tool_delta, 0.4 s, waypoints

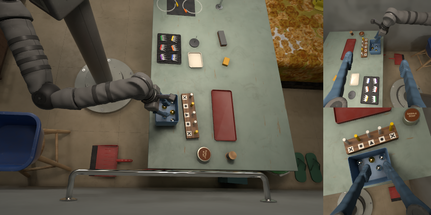R 91 892 302, 47 88 -3, -7 0 -100, 33. L 37 565 646, 9 65 -76, -98 21 7, 124. Camera 1022, 8 94 33, 100 -8 0

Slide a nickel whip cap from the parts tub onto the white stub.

R457502600498498504500 L500500500500500500500
